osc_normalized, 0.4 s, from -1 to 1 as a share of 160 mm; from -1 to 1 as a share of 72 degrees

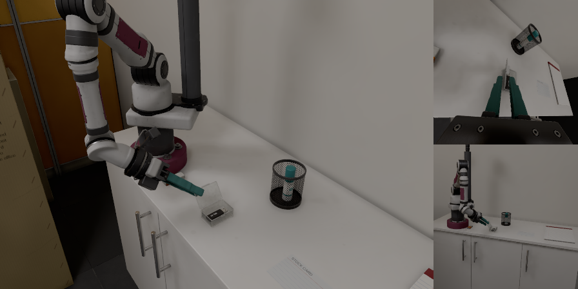R 198 157 61, -22 78 -59, 58 59 56, 15. Camera 841 306 588, -85 -13 -52, -15 99 0

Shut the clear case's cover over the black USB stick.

[0.000, 0.000, 0.000, 0.000, 0.000, 0.000, 1.00]
